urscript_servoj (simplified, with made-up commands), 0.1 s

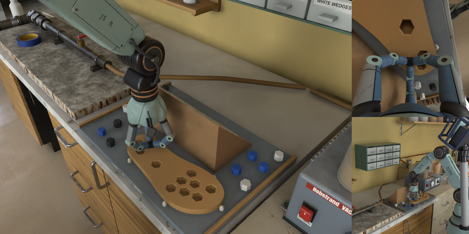R joints 10 20 111 2 40 -117, 430 -79 33, 0 0 -100, -27 96 0, 14, tips 0 -16 133, 13 7 133, -13 7 133. Torso joints 271. Base. Camera 17 -454 554, 64 46 -62, 57 -82 -2
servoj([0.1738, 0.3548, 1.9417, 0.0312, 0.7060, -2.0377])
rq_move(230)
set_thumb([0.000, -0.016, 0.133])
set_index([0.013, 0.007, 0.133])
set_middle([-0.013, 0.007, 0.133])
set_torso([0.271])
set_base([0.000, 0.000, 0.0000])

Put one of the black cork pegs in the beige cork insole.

servoj([0.1713, 0.3417, 1.9416, 0.0302, 0.7190, -2.0167])
rq_move(226)
set_thumb([0.000, -0.018, 0.133])
set_index([0.015, 0.008, 0.133])
set_middle([-0.015, 0.008, 0.133])
